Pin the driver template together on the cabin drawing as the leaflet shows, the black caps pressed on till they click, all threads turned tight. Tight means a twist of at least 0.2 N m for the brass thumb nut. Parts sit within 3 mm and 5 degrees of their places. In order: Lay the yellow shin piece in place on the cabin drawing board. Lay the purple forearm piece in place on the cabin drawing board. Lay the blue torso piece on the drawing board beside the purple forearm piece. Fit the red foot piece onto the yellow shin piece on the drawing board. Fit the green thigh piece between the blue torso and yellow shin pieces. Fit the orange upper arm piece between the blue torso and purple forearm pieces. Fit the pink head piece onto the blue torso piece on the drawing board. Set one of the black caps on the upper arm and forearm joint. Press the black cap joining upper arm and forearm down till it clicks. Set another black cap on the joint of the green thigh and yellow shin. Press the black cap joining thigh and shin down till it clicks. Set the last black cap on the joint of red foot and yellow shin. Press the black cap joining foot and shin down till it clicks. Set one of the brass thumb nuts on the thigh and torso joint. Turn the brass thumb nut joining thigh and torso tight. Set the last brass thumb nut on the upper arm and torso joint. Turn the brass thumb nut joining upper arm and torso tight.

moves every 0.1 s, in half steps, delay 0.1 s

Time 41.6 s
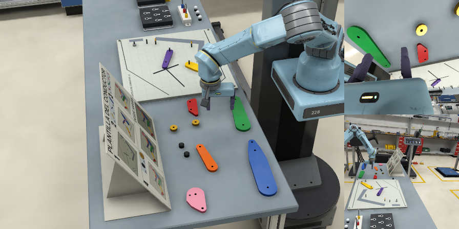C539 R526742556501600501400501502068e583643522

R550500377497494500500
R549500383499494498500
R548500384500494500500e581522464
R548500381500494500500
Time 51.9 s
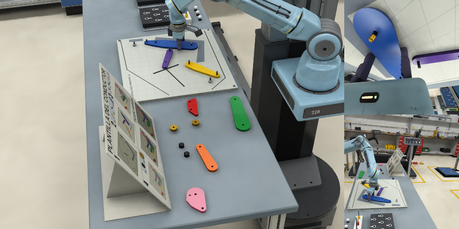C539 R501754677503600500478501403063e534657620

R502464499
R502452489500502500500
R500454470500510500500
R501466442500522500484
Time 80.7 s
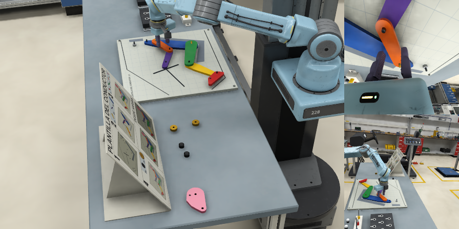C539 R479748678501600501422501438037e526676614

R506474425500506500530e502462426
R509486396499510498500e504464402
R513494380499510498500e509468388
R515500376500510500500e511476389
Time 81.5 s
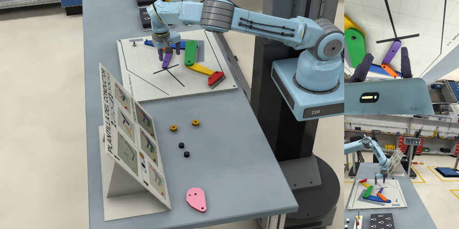C539 R483742636500600501414501449067e531663575

R513502375499510498500e538496401
R513502375500512500500e542500406
R512502376500512500500e545502411
R512500376497510500500e549506413
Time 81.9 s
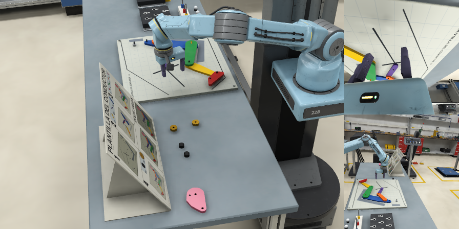C539 R486742609501600501410501457067e540662553

R513500378497510500500e550508420
R513502375500512500500
R513500375500512500500
R513500375499510498500
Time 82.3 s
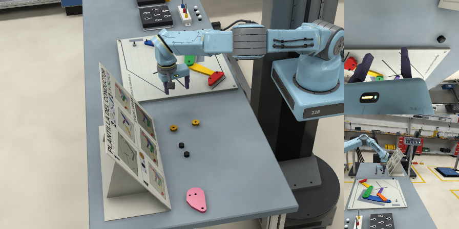C539 R489742581500600500406500465067e551664535

R513500375499510498500e553522438
R513500375500510500500
R512500373500512500500
R512500376500512500500
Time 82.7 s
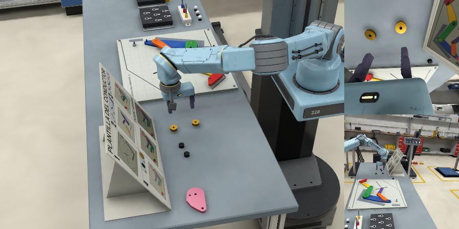C539 R492742554501600500404501473067e563668521

R513500378498510501500
R515500376498510501500e542530463
R513500378500510500500e536534468
R513500375499512498500e528534474
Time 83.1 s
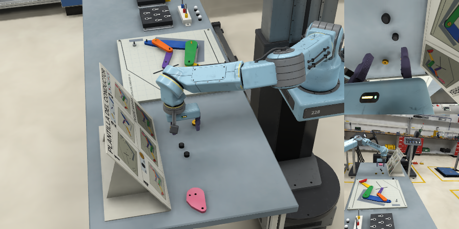C539 R494742527500600500402500482067e573673512

R513500378497512500500
R513502378500510500500
R512500376500510500500
R513500378498510501500
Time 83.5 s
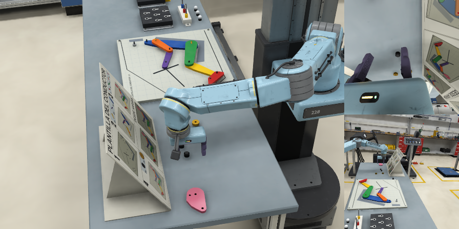C539 R497742499501600501400501490067e578680507

R510504387498510501500e484542502
R508510401498510501500
R505518431
R502520463499502498500
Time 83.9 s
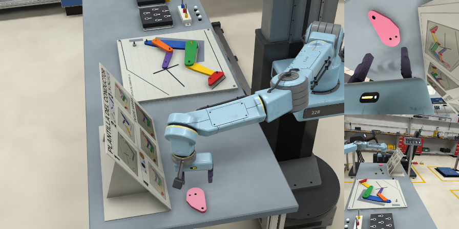C539 R499743477500600501400500497067e575689508

R499518486
hold
R500502500498500501500
hold
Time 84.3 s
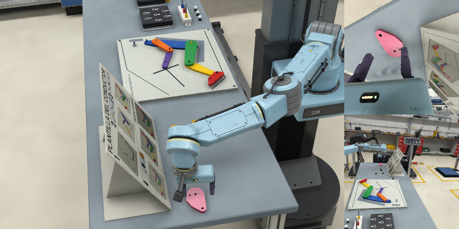C539 R500747469501600500400501499067e571692509

hold
R498512507
R496524515500502500500
R496532518
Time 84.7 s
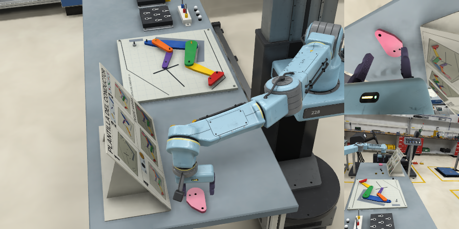C539 R500748470500600500400500499067e572692509

R496532515
R497532510
R499526506
R500516503
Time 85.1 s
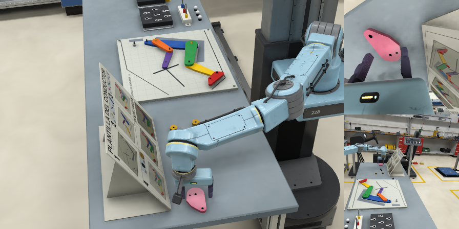C539 R499755473500600500400500500067e573695508

R500508500
R500504500
hold
hold
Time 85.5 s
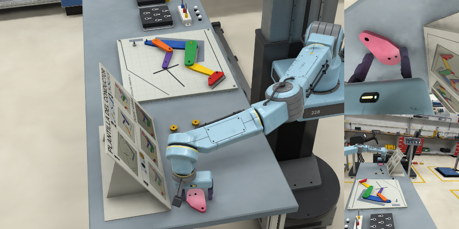C539 R499757474500600500400500500067e573697508

R500500500500500500460
R500500500500500500460
R500500500500500500460
R500500500500500500460
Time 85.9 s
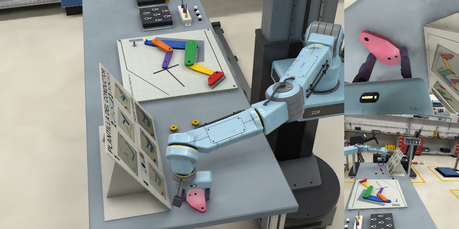C539 R499757474500600500400500500058e573697508

R500500500500500500490
R500500500500500500490
R500500500500500500490
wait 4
R500478500
R498454504
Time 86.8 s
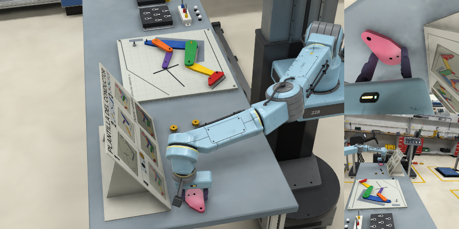C539 R499757474500600500400500500053e573697508

R496436525500494500500
R493438550500488500500e520450497
R490452583500480500500e518450497
R486474608500474500500e513454500
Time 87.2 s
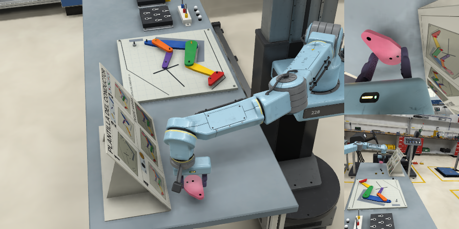C539 R498746479500600500400500496053e575688507

R483490623500472500500
R481498624501470502500
R479502626503470500500
R478502624503470500500e470466527
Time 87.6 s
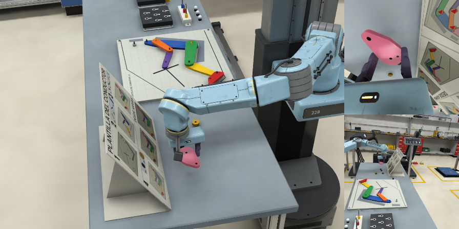C539 R495742504500600499403499475053e576678509

R476500628502470499500e462468533
R477500622500470500500e457466540
R475500624500470500500e454468545
R475500624501470502500
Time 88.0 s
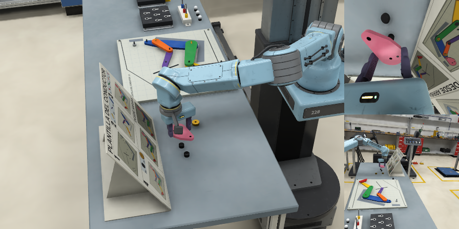C539 R491742531500600499411500453053e569670516

R473498623501470502500
R473500620500470500500
R473500620502470499500e445482566
R473498623501470502500e445488569
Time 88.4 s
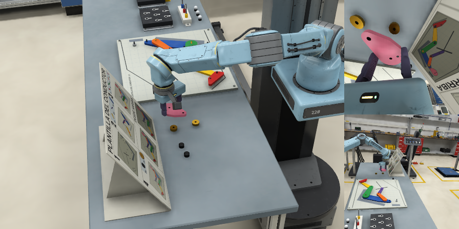C539 R485742558500600499425500434053e557663529

R470498620501472502500
R469498621500472500500
R468500624500470500500
R468500624501470502500
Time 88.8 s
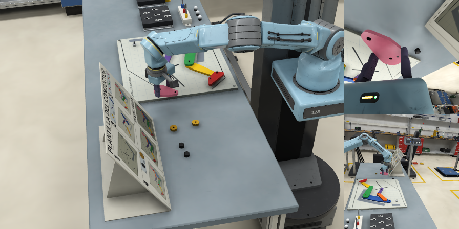C539 R479742584501600499441500419053e545661546

R467500620501470502500e456506591
R466498621501470502500e457514595
R466500621500470500500e461516602
R464498622500470500500e466520608
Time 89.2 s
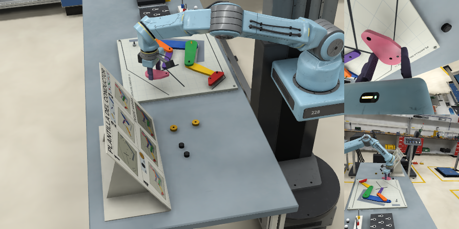C539 R473742608500600499459500409053e534661566

R463498620501470502500e469528608
R463500618501472502500
R467502605501476502500
R472504589501478502500
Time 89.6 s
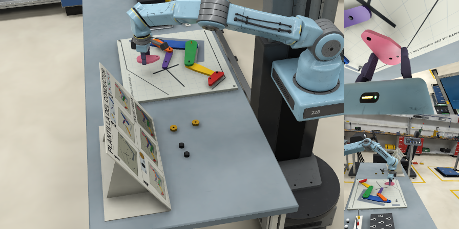C539 R464742637501600499483500401053e527667590

R479506558500484500500
R486508535500492500500
R495504516
hold
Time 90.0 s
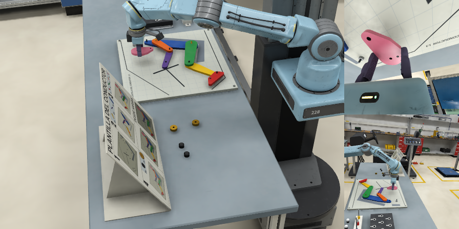C539 R460744652501600499495499400053e525675606

hold
R500500500500498500500
hold
R500500500500500500500
